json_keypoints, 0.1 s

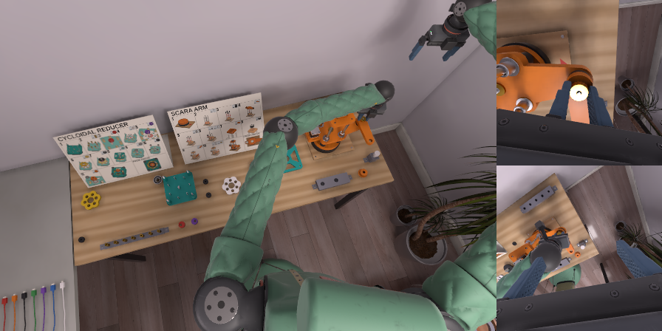R 943 -406 517, 0 0 -100, 5 -100 0, 110. L 885 -299 170, 1 -1 -100, 1 -100 1, 26. Base. Camera 170 178 1329, 35 3 -94, 8 -100 0
{"right": {"points": [942.9, -406.4, 636.9, 939.7, -341.6, 516.9, 946.6, -471.4, 517.0]}, "left": {"points": [883.3, -297.8, 290.1, 884.9, -322.4, 170.4, 884.5, -276.1, 169.8]}, "base": [0.0, 0.0, 0.000]}

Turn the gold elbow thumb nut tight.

{"right": {"points": [943.1, -406.2, 636.8, 939.9, -341.4, 516.8, 946.7, -471.2, 516.9]}, "left": {"points": [883.8, -296.4, 290.1, 884.9, -315.3, 170.1, 884.9, -278.1, 170.0]}}
